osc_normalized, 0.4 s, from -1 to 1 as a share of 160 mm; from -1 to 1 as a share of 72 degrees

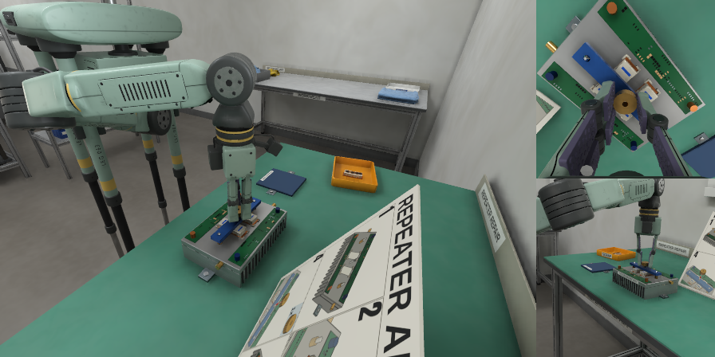R 723 -84 95, 0 0 -100, -85 53 0, 23. Base. Camera 1020 -356 410, -54 66 -52, 76 64 3

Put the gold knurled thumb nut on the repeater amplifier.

[0.001, 0.001, 0.002, 0.001, 0.000, -0.618, 0.99, 0.000, 0.000, 0.000]
